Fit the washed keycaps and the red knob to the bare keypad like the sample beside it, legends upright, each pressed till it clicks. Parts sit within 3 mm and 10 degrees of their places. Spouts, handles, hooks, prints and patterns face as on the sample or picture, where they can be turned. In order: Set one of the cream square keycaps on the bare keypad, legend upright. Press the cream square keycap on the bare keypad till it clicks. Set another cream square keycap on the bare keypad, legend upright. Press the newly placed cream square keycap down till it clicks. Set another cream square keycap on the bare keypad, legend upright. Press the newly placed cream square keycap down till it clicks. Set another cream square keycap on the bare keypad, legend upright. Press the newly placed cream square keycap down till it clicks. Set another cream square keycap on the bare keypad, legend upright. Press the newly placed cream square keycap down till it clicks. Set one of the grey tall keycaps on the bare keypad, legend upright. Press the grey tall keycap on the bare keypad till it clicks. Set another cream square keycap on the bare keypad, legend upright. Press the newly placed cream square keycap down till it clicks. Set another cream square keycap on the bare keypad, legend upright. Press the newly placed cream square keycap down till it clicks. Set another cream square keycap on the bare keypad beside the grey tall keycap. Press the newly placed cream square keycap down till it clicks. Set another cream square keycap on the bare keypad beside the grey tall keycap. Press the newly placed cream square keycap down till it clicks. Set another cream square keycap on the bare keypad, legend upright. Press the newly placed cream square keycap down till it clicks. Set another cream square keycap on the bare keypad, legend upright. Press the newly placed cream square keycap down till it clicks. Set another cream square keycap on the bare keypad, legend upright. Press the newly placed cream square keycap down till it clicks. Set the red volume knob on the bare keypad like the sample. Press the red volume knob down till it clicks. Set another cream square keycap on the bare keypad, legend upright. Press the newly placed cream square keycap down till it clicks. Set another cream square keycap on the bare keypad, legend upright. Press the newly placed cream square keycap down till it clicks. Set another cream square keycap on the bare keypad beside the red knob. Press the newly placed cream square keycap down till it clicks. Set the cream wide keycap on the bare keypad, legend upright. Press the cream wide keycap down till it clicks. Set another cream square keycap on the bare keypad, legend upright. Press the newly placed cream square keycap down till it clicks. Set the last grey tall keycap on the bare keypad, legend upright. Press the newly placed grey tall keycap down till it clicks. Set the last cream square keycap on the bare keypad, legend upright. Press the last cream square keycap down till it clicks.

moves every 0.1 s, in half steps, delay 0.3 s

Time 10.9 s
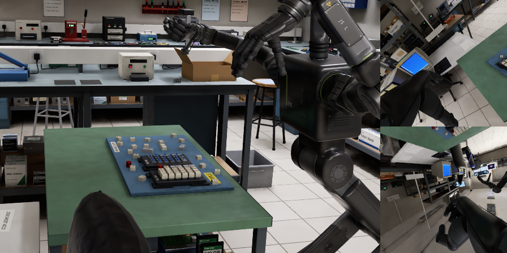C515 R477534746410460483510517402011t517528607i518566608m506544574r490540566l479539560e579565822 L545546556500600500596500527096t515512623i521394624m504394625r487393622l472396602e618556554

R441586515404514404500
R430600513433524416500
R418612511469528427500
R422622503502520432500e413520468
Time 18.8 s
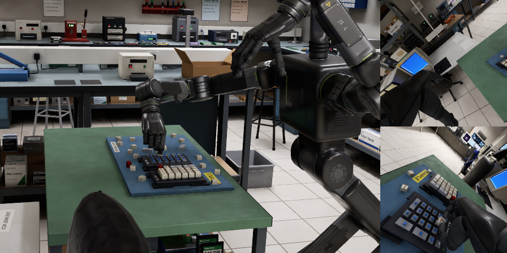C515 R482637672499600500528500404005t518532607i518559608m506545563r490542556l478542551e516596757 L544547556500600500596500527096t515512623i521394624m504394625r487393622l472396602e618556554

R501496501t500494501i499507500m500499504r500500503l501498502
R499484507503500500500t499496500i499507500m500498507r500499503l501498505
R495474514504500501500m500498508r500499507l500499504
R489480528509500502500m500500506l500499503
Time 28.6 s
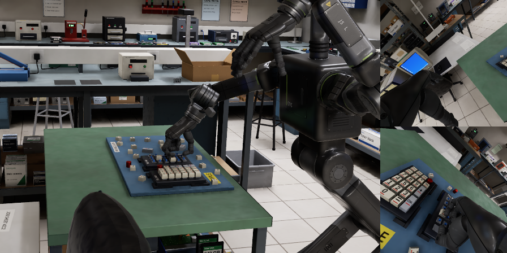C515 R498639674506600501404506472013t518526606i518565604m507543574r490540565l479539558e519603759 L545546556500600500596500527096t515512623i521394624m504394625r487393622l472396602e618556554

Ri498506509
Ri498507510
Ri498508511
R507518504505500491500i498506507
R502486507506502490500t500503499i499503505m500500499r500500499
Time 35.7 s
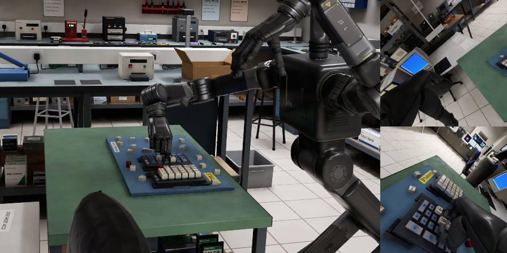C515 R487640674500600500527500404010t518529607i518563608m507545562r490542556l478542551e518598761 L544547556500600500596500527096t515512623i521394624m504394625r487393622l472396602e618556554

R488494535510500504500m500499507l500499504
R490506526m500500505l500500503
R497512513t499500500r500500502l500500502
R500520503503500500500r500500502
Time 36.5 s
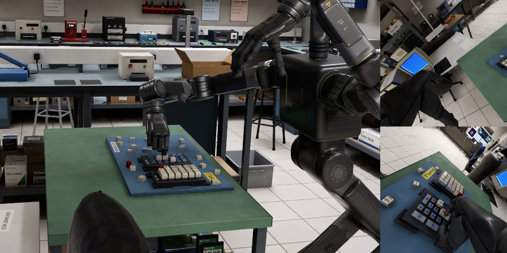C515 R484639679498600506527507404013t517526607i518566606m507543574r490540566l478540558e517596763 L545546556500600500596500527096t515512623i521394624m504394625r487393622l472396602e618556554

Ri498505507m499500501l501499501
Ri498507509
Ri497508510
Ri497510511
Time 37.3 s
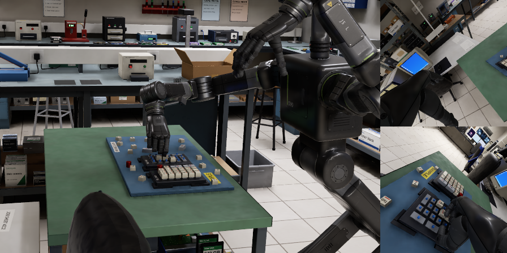C515 R484639679498600505527506404012t517527607i518564604m506543574r490540566l479539560e518596762 L545546556500600500596500527096t515512623i521394624m504394625r487393622l472396602e618556554

R573480426497502500500t500498501i500500501m500500501r500500501l500500501
R586492415496504499500l500500502
R588498412496504499500i499503501
R587502411496504499500l500500501
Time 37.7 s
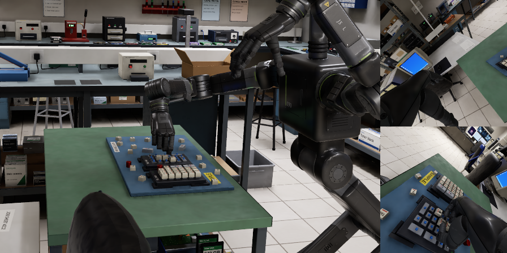C515 R492635671498600507526507404006t518532605i518563606m506543572r490540564l479539557e516595760 L544547556500600500596500527096t515512623i521394624m504394625r487393622l472396602e618556554

R587504411494504500500e496508441
R588508410493504499500e499510435
R583512416493504499500e502514435
R575520427
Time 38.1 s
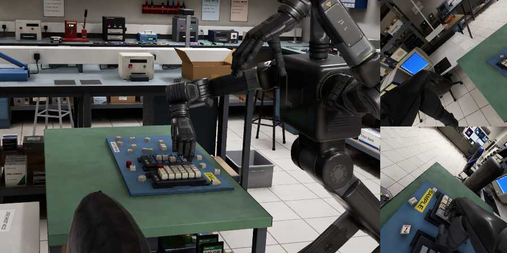C515 R510636652499600504523504403012t517528607i517566608m506543574r490540566l479539559e515597749 L544547556500600500596500527096t515512623i521394624m504394625r487393622l472396602e618556554

R556524446496502499500
R533524468
R515526489
R504528498
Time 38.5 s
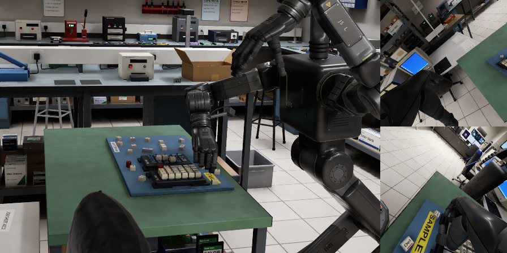C515 R525640636500600501521501402012t517528607i517566608m506543574r490540566l479539559e516600737 L544547556500600500596500527096t515512623i521394624m504394625r487393622l472396602e618556554

R500522503
R500512503
hold
hold
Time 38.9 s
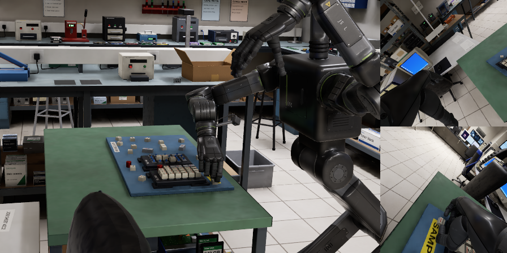C515 R527646635500600500521500402012t517528607i517566608m506543574r490540566l479539559e518604735 L544546556500600500596500527096t515512623i521394624m504394625r487393622l472396602e618556554

hold
Rt500505500i500495500
hold
Ri501495500
Rt500502500i501495500
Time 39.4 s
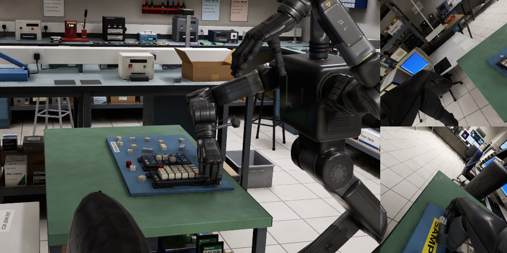C515 R527646635500600500521500402011t517528607i517565608m506543574r490540566l479539559e518604735 L544547556500600500596500527096t515512623i521394624m504394625r487393622l472396602e618556554

Ri501495500
Rt500498499i500499499
Rt500501498i500498498m500500499r500500498l500500499
Rt501504497i501496497m500500497r500500497l501500497
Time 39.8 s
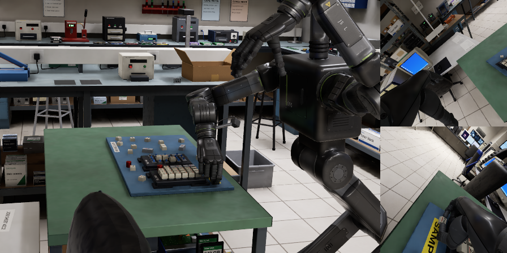C515 R527646635500600500521500402005t517532607i518560608m506543574r490540566l479539559e518604735 L544547556500600500596500527096t515512623i521394624m504394625r487393622l472396602e618556554

R501496501t501505498
R502492504t501506498i501494498m500500497r500500497l501501497
R499474504i501493497m500500497r500500497l501500497
R493448507m500500497
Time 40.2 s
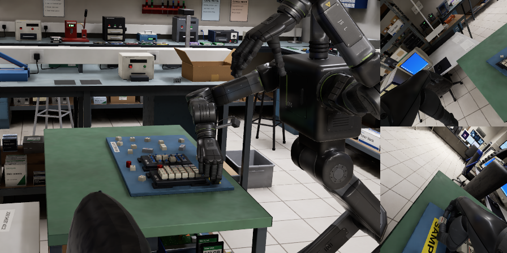C515 R527646635500600500521500402005t518532606i519560608m506543572r490540563l479539557e518604735 L544547556500600500596500527096t515512623i521394624m504394625r487393622l472396602e618556554

R469442523500498500500t500506497m500500497r500500497l500500498
R431456548
R399476568500496500500m501500497r500501497l500501498
R387486576500496500500
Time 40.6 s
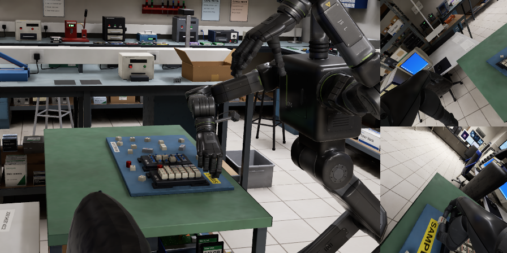C515 R524638636500600500521500402005t518532607i519560608m506543568r491540560l479539554e516600737 L544547556500600500596500527096t515512623i521394624m504394625r487393622l472396602e618556554

R386490578500496500500m500500497l500501498
R386492578500496500500m500501498r499501499e496482534
R390496573500496500500
R399500568501496501500
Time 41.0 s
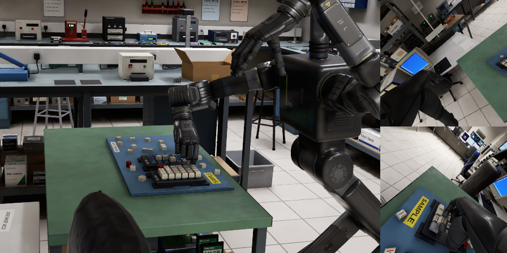C515 R502635651500600500523500403005t518532607i519560608m507543565r491541558l479540552e515597747 L544547556500600500596500527096t515512623i521394624m504394625r487393622l472396602e618556554

R421506556m500501499r500501499l500501499
R448510537
R473510519499498501500
R491504508r500502499
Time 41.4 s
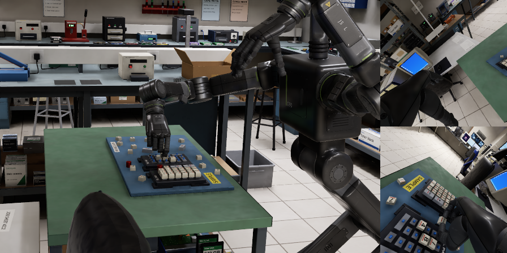C515 R482635664500600500526500403005t518532607i519560608m507545564r490541557l478541551e515595750 L544547556500600500596500527096t515512623i521394624m504394625r487393622l472396602e618556554

R500500503
hold
hold
R500512503500502500500t500505498i500495498
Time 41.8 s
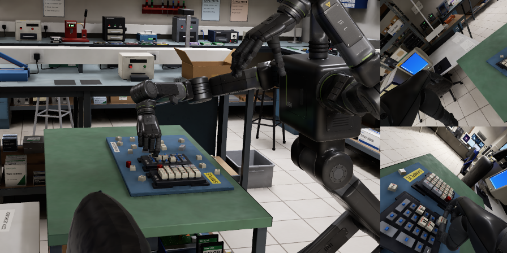C515 R478636666500600500527500404005t518532607i519560608m507545563r490543556l478542551e515595750 L544547556500600500596500527096t515512623i521394624m504394625r487393622l472396602e618556554

R499524501501502499500t500502499i500498499
R501520501501502499500t500499500i500501500
Rt500498500
Rt500497500i500502500
R500494503t500497500i500503500
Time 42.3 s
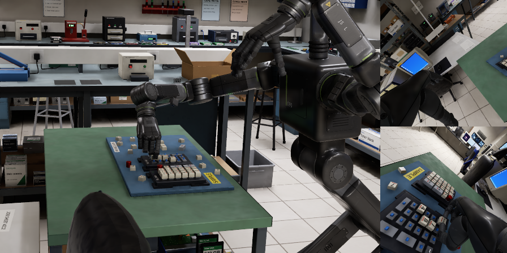C515 R478640666500600500526500403006t518532607i518560608m507545563r490543556l478542551e515597749 L544547556500600500596500527096t515512623i521394624m504394625r487393622l472396602e618556554

R498482509501500501500t500495500i500507500m500499502r500499501l500499501
R495468514504500501500t499497500i499506500m500499505r500499502l501497503
R492476527509500502500m500498507r500498506l500499504
R489494533510500504500m500499507r500499504l500499503
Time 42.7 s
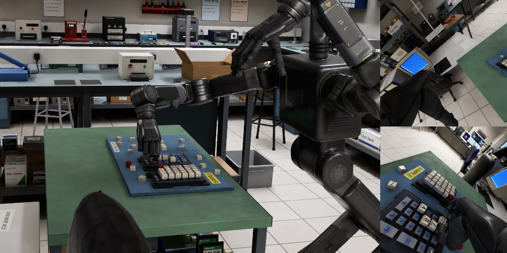C515 R478640666500600501526501403010t518529607i518563608m507545563r490543556l478542551e515596750 L544547556500600500596500527096t515512623i521394624m504394625r487393622l472396602e618556554

R492506527m500500506r500498506l500500506
R497510513504500501500r500499505
R500520503m500500503
R503528500e501504496
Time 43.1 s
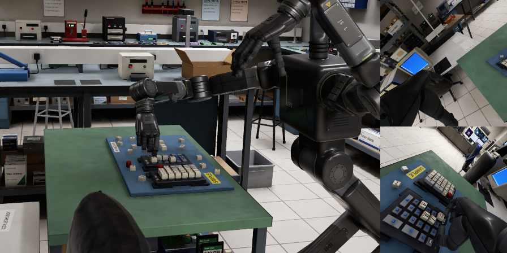C515 R476637671498600506526506404014t517526607i518568608m507543571r490541561l478540554e515594751 L544547556500600500596500527096t515512623i521394624m504394625r487393622l472396602e618556554

R501534501501500501500r500500501
R502542507504500501500
R501542508i499504505
Ri498506507
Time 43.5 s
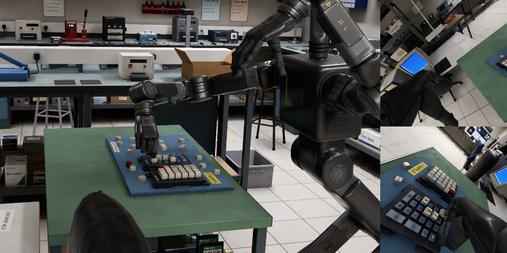C515 R475639671498600506525507404013t517526607i518565605m507543574r490540565l478539559e515594751 L545546556500600500596500527096t515512623i521394624m504394625r487393622l472396602e618556554

Ri498507509
Ri497509510
Ri497510511
R500518516t500501500i498506507
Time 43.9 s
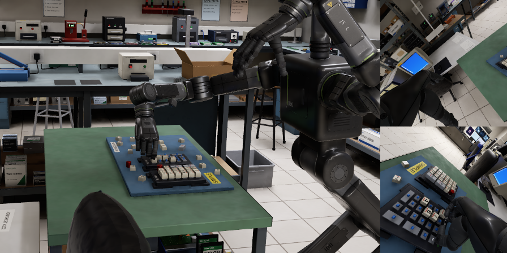C515 R475640671498600505525506403012t517526607i519563602m507543574r490540566l478539559e515595750 L545547556500600500596500527096t515512623i521394624m504394625r487393622l472396602e618556554

R497488519t500504499i499503505m500500499r500500499
R481476537506502500500t501506498i500498502m500500497r500500497l501500497
R460480566500506500500t501507498i501494499
R446494591494510500500t500498500i500499500m500500501r500500501l500500501
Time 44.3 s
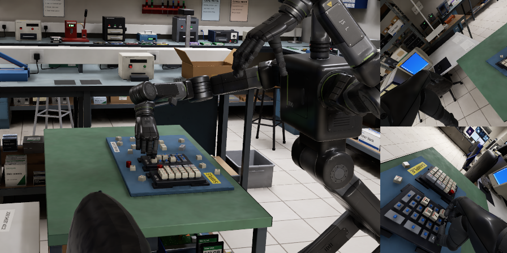C515 R475639672498600507525507404013t517528607i517567607m507543574r490540566l478539559e515594751 L545547556500600500596500527096t515512623i521394624m504394625r487393622l472396602e618556554

R438510606493510499500t500496501l500500502
R437516604493510499500
R443518591493508499500l500500501e504496520
R456518571494506500500i500501500
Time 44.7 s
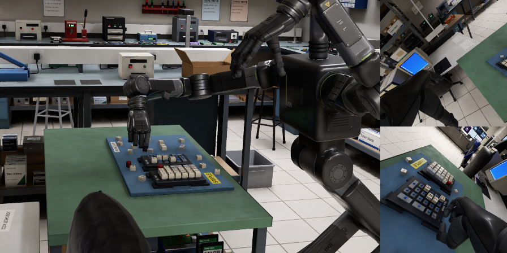C515 R465638688499600505520505402009t518530606i518564607m507543573r490540565l479539558e516593759 L544546556500600500596500527096t515512623i521394624m504394625r487393622l472396602e618556554

R472516547497506500500
R486518525
R495524512
R500522503499500501500
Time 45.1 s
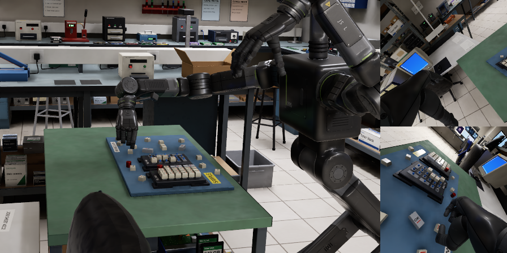C515 R455642703500600500515500401011t518528606i518566607m507543574r490540566l478539559e516593761 L544547556500600500596500527096t515512623i521394624m504394625r487393622l472396602e618556554

R501512501
hold
hold
Rt500502500i500498500
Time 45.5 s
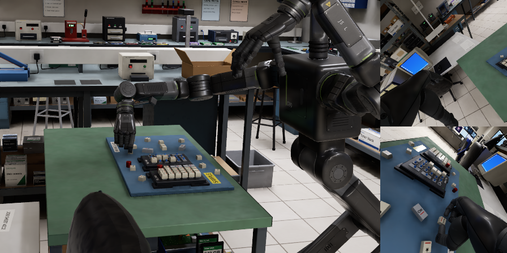C515 R454646704500600500514500401012t518528606i518566607m507543574r490540566l478539559e517595761 L544547556500600500596500527096t515512623i521394624m504394625r487393622l472396602e618556554

Rt500505500i501495500
hold
Ri501495500
Ri500495500
Ri500498500
Rt500499499i500499499
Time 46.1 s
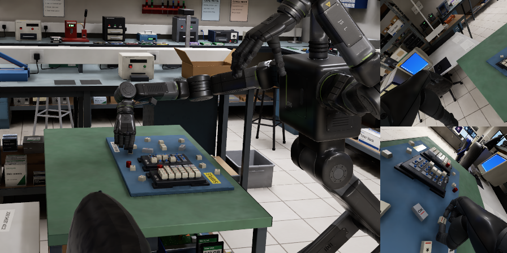C515 R454646704500600500514500401005t518532606i518562608m507543574r490540566l478539559e517595761 L544547556500600500596500527096t515512623i521394624m504394625r487393622l472396602e618556554

Rt500502498i500497498m500500497r500500498l501500498
Rt501504497i501495497r500500497
R503494500m500500497l501500497
R505490497t500506498i501493497m500500497r500500497
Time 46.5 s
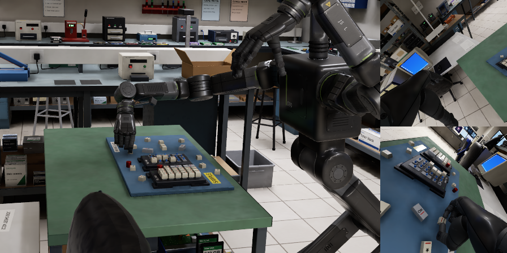C515 R454646704500600500514500401005t518532606i518560607m507543574r490540565l479539559e517595761 L544547556500600500596500527096t515512623i521394624m504394625r487393622l472396602e618556554

R519478482500498500500m500500497r500500497l501500498
R536468460500496500500m500500497l500500498
R555464431500492500500m500500497r500500497l500500498
R571466411500490500500e498498496
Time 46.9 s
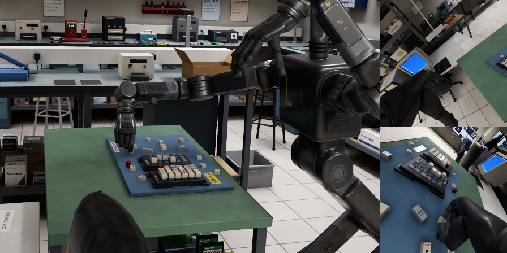C515 R456644702500600500515500401004t518532606i518560608m507543569r491540562l479539556e517595761 L544547556500600500596500527096t515512623i521394624m504394625r487393622l472396602e618556554

R582468399500490500500m500500497r500501497l500501498e496498486
R583470397499490499500e494498476
R576474405499492499500
R567482418500492500500m500501498r499501498l500501498
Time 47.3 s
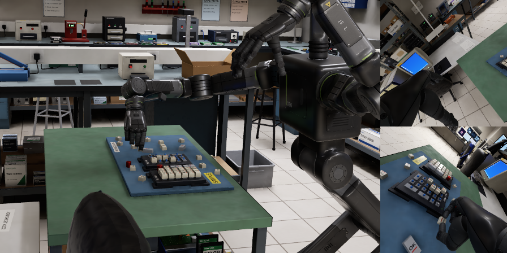C515 R469637686499600500521501402004t518532607i518560608m507543566r491540559l479540554e516594761 L544547556500600500596500527096t515512623i521394624m504394625r487393622l472396602e618556554

R545498446500494500500
R524514473
R508514494m500501499r500502499l500501499
R503506500
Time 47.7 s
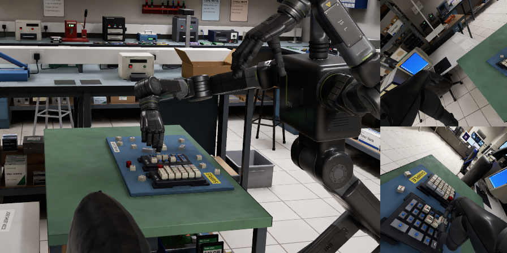C515 R483635668499600501526501404005t518532607i518560608m507544563r490542556l478541551e515595755 L544547556500600500596500527096t515512623i521394624m504394625r487393622l472396602e618556554

hold
hold
hold
R500508503t500503499i501497499
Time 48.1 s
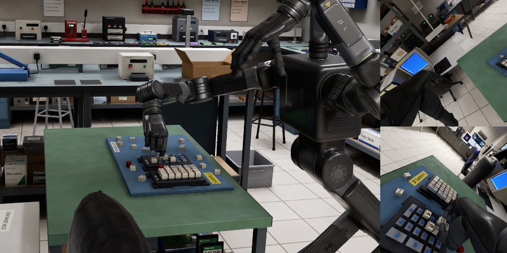C515 R483636667500600500527500404005t518532607i518560608m507545563r490543555l478542550e516596754 L544547556500600500596500527096t515512623i521394624m504394625r487393622l472396602e618556554

R500516503497498500500t499500500i500499500
R500514503t500499500i500501500
Rt500498500i499502500
Rt500497500i499503500
R503496503t500496500i499504500
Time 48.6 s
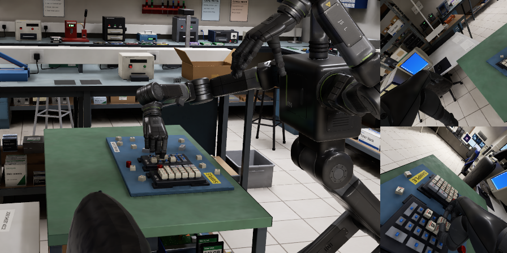C515 R483639667500600499527499404005t518532607i518560608m507545563r490543555l478542550e516597754 L544547556500600500596500527096t515512623i521394624m504394625r487393622l472396602e618556554

R499486507503500500500t500495500i500506500m500499504r500498504l500498503
R495478514504500501500t500497500m500499506l500499503
R489482528509500502500i500503500r500498507l501498506
R487496536510500504500m499500506r500500504l501499503
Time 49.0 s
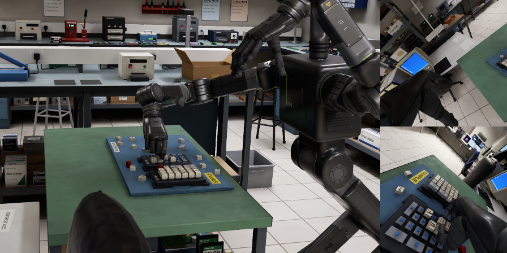C515 R483638668500600500527500404012t518528607i517564608m507545563r490543556l478542551e516597754 L544547556500600500596500527096t515512623i521394624m504394625r487393622l472396602e618556554

R490506526509500502500m499500506r500500503
R498510511r500500502l500500502
R500518503l500500503
R501528501501500501500r500500502l500500502
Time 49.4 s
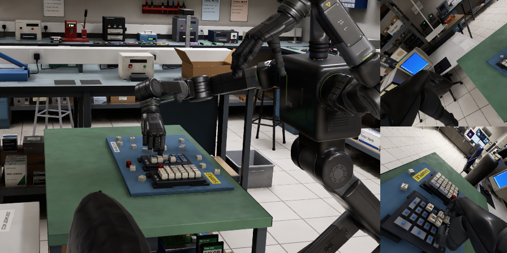C515 R480637673498600506527506404014t518526607i518567608m506544572r490541562l479540556e515595756 L544547556500600500596500527096t515512623i521394624m504394625r487393622l472396602e618556554

R503534503r500500502l500500502e501508496
R502542504504500501500i499502502
R502540507r500499501
Ri498505507r500499501
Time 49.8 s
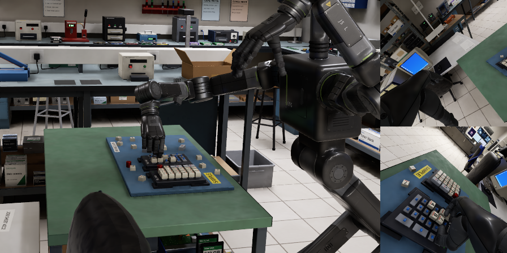C515 R480639673497600506527506404013t518526607i518565604m506544574r490541565l478540558e516596755 L545546556500600500596500527096t515512623i521394624m504394625r487393622l472396602e618556554

Ri498507509
Ri497508510
Ri497510511
R500516516t499501499i498506507
R498486520507502498500t500504499i499503505m500500499r500500499l501500499
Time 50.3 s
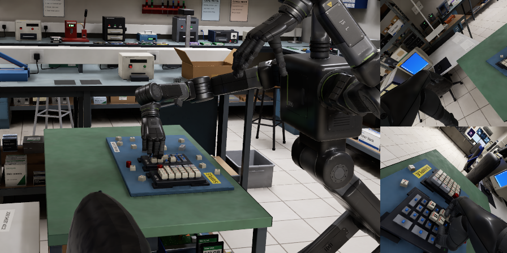C515 R480640672497600505527505404012t518526607i519563602m506544574r490540566l478540559e516596755 L545547556500600500596500527096t515512623i521394624m504394625r487393622l472396602e618556554

R491476540504510498500t500507498i500498502m500500497r500500497l501500497
R479480572500524500500i501494498
R472494604494534500500t500498501i500499500m500500502r500500501l500499501
R472508616492538501500m500500502l500500502e536502601
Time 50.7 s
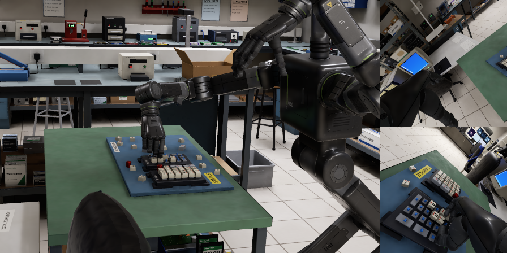C515 R480638674499600507526507404012t517528606i517567608m506544573r490540566l479540559e516594758 L544547556500600500596500527096t515512623i521394624m504394625r487393622l472396602e618556554

R470516615493538499500m500500502l500500502
R471518602494534500500m500500501l500500501
R478518579494526500500
R486516552497518500500
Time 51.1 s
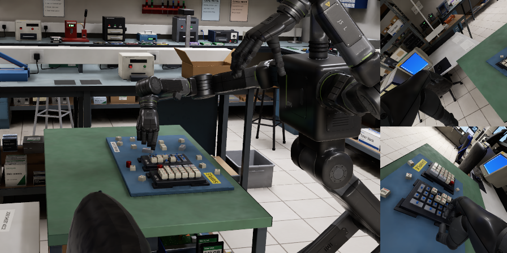C515 R474638695500600503503503400011t518529606i518565607m506544573r490540566l479539559e522595777 L544546556500600500596500527096t515512623i521394624m504394625r487393622l472396602e618556554

R493520529
R498524511500504500500
R500524503
R501512501
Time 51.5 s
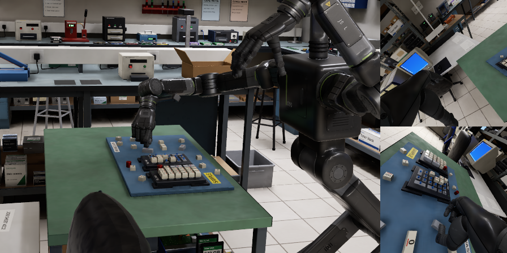C515 R470642709500600500486500401012t517528607i518565608m506543574r490540566l479539559e527596785 L544546556500600500596500527096t515512623i521394624m504394625r487393622l472396602e618556554

hold
hold
hold
Rt500505500i500495500
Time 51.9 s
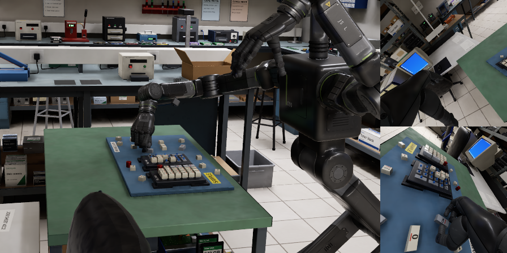C515 R470646709500600500485500401012t517528607i518565608m506543574r490540566l479539559e528597785 L544547556500600500596500527096t515512623i521394624m504394625r487393622l472396602e618556554

hold
Ri501495500
Rt500502500i501495500
Rt500502500i501495500
Rt500498499i500499499
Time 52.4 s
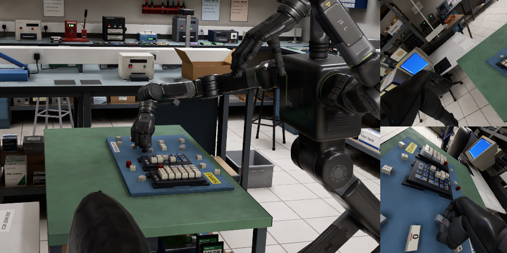C515 R470646709500600500485500401005t517532607i518561608m506543574r490540566l479539559e528597785 L544547556500600500596500527096t515512623i521394624m504394625r487393622l472396602e618556554

Rt500501498i500497498m500500499r500500499l500500499
Rt501504497i501496497m500500497r500500497l501500497
R501496501
R501494501500502500500t501506497i501493497m500500497r500500497
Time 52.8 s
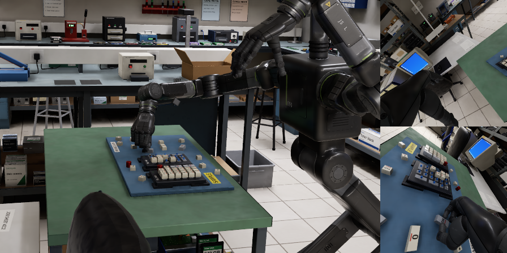C515 R470646709500600500485500401005t517531606i518559608m506543574r490540566l479539559e528597785 L544547556500600500596500527096t515512623i521394624m504394625r487393622l472396602e618556554

R507488498500516500500m500500497r500500497l501500497
R514480493500534500500m500500497
R521478489500554500500m500500497r500500497
R526478483500568500500t499506497m500500497r500500497l500500498
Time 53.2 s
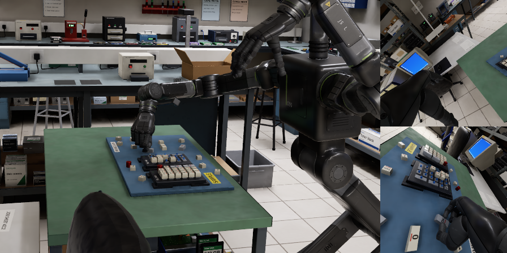C515 R470645709500600500481500402004t518532606i518560608m506544570r491540562l479539556e528597786 L544547556500600500596500527096t515512623i521394624m504394625r487393622l472396602e618556554

R530482481500576500500
R530482478499578501500m500500497r499501498l500501498
R530484478499580501500
R531486477499586501500
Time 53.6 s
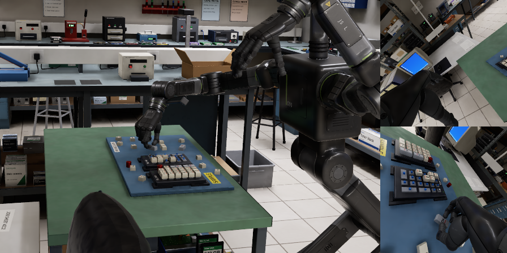C515 R475641706501600501441501419004t518532607i518560608m506544566r491539559l479539553e531595791 L544546556500600500596500527096t515512623i521394624m504394625r487393622l472396602e618556554

R533486475500594500500m500501498r500501499l500501499
R534486474500600500500
R535486472500604500500
R533488475500596500500r500501499l500501499
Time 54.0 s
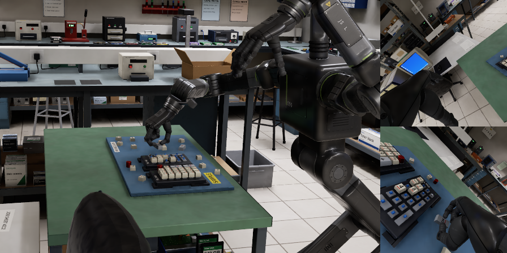C515 R481638701500600500406500466004t518532607i518560608m506544564r490540558l479540552e528598785 L544546556500600500596500527096t515512623i521394624m504394625r487393622l472396602e618556554

R530490478500582500500e466508406
R527492481501570499500e459454426
R527494481501570499500r499502499e446388431
R529492483501578499500e449360422
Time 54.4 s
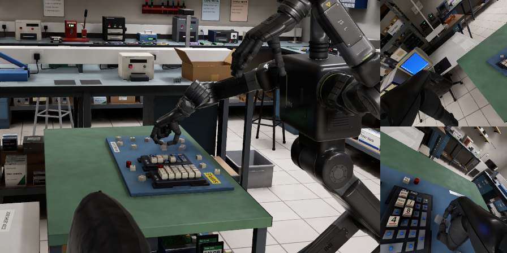C515 R488636696499600499405500531005t518532607i518560608m506545563r490541556l478542551e521604766 L544547556500600500596500527096t515512623i521394624m504394625r487393622l472396602e618556554

R527492484501586499500e466374414
R530494481500588497500e482408415
R529498483500580497500e494440425
R522504487500558497500e498464445
